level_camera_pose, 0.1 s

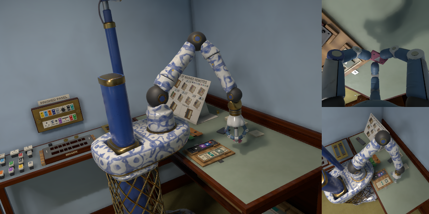R 307 703 1296, 1 100 1, 73 0 -68, 22, tips 0 -18 132, 18 9 133, -18 9 133. Base. Camera 760, -4 34 94, 99 13 0
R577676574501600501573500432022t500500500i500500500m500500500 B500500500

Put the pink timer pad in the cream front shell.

R577676574500600501574500432007t500501499i495499498m505499498 B495500500
